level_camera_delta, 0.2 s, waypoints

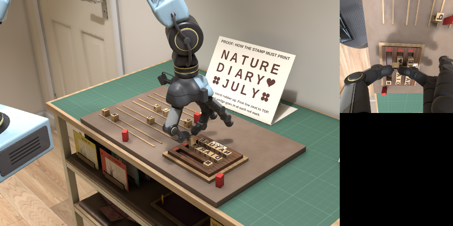R 25 610 1053, 3 100 2, 76 -4 65, 11, tips 0 -20 158, 30 113 167, 0 14 160, -30 112 167. Camera 695, -2 46 89, 100 5 0

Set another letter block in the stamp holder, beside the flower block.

R518505456501500499497t500501499i500500500m500497500r500500500
